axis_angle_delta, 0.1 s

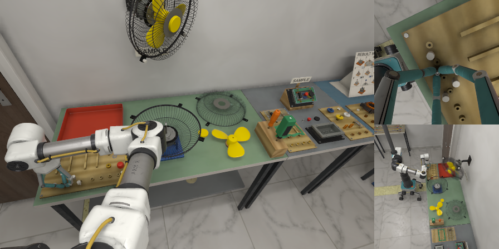R 427 110 827, 0 0 -100, 71 -70 -1, 6, tips 0 -8 200, 9 5 200, -9 5 200. Base. Camera 9 -314 1601, 69 -10 -72, -9 -99 6

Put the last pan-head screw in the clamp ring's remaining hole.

gripper: 0.0; thumb: 0.0 0.3 -0.2; index: -0.5 -0.3 -0.2; middle: 0.5 -0.3 -0.2
base: 0.0 0.0 0.0
